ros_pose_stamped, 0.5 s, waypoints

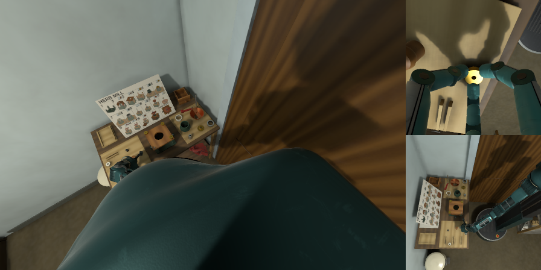R 474 212 825, 0 0 -100, -97 23 0, 18, tips 0 -17 151, 15 9 151, -15 9 151. Base. Camera 83 -34 1702, 38 -25 -89, -55 -84 0
pose: {position: {x: 0.4742, y: 0.2122, z: 0.8247}, orientation: {x: 0.620, y: -0.784, z: 0.001, w: 0.000}}
gripper: {position: 0.0178}
thumb: {thumb_x: 0.0000, thumb_y: -0.0165, thumb_z: 0.1511}
index: {index_x: 0.0154, index_y: 0.0089, index_z: 0.1507}
middle: {middle_x: -0.0150, middle_y: 0.0087, middle_z: 0.1512}
base: {forward: 0.0000, left: 0.0000, turn_left: 0.000}

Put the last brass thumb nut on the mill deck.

pose: {position: {x: 0.4849, y: 0.1736, z: 0.8716}, orientation: {x: 0.620, y: -0.784, z: 0.001, w: 0.000}}
gripper: {position: 0.0033}
thumb: {thumb_x: 0.0000, thumb_y: 0.0035, thumb_z: 0.1400}
index: {index_x: -0.0096, index_y: -0.0051, index_z: 0.1347}
middle: {middle_x: 0.0109, middle_y: -0.0067, middle_z: 0.1332}
base: {forward: -0.0001, left: 0.0000, turn_left: 0.000}
